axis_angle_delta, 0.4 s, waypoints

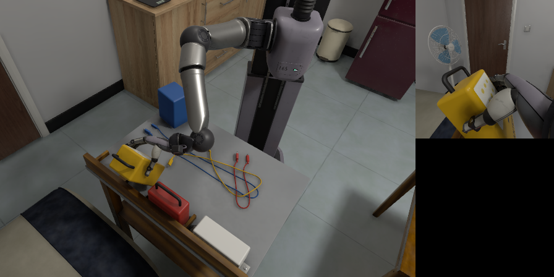R 572 -453 138, 56 -58 -59, -61 -77 17, 81, tips 11 -9 103, 17 91 101, 3 85 106, -11 87 102. Base. Camera 1048 -235 788, -68 -3 -73, -12 99 7

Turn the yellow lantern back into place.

position: -1.0 0.6 0.0; rotation: -0.50 -0.87 0.00 17.5; gripper: 6.9; thumb: 0.1 2.7 0.2; index: 0.0 -1.7 0.4; middle: 0.1 -2.1 -0.1; ring: 0.1 -0.7 0.1
base: 0.0 0.0 0.0
